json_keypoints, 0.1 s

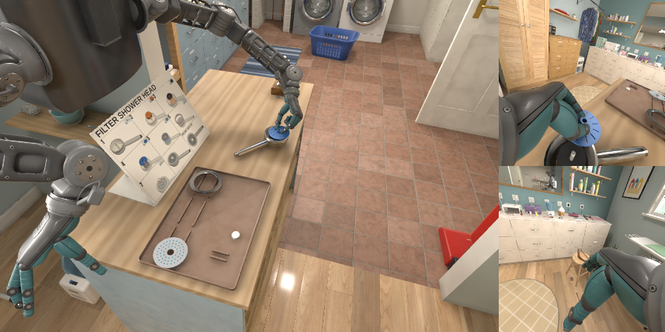R 312 -455 267, 32 -24 -92, -50 -86 5, 96, tips 15 -12 123, 21 106 124, 4 106 125, -13 107 122. L 457 357 91, -34 -63 -70, -88 47 0, 5, tips 15 -32 124, 15 -61 125, 7 -44 66, -10 -42 59. Base. Camera 696 -547 784, -27 67 -69, 93 38 0
{"right": {"points": [273.6, -425.5, 376.6, 341.2, -404.5, 263.6, 283.0, -504.7, 269.8], "thumb": [14.9, -12.0, 123.1], "index": [21.1, 105.6, 124.2], "middle": [3.9, 106.3, 125.3], "ring": [-12.5, 106.7, 121.6]}, "left": {"points": [497.2, 433.0, 174.7, 445.8, 363.2, 90.9, 467.5, 351.5, 90.9], "thumb": [15.5, -32.5, 123.8], "index": [15.5, -60.6, 125.3], "middle": [6.5, -43.7, 66.5], "ring": [-10.1, -41.9, 58.9]}, "base": [0.0, 0.0, 0.000]}

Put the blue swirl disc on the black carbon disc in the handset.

{"right": {"points": [273.7, -425.5, 376.6, 341.3, -404.5, 263.7, 283.1, -504.7, 269.8]}, "left": {"points": [493.7, 439.1, 173.8, 444.2, 368.2, 89.9, 461.9, 358.7, 89.9], "thumb": [16.1, -36.4, 122.7], "index": [16.0, -56.2, 124.2], "middle": [6.5, -43.7, 66.6], "ring": [-10.0, -42.2, 58.1]}, "base": [0.0, 0.1, 0.000]}
